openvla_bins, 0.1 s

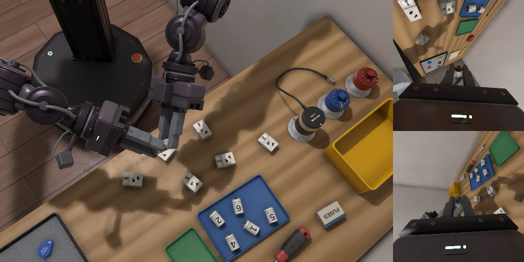R -81 33 705, 89 37 27, -44 50 75, 20. L -56 19 723, -17 97 17, 71 24 -66, 20. Camera 883, 8 -33 -94

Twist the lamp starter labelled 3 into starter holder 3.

128 128 128 128 128 128 0 128 128 128 128 128 128 76
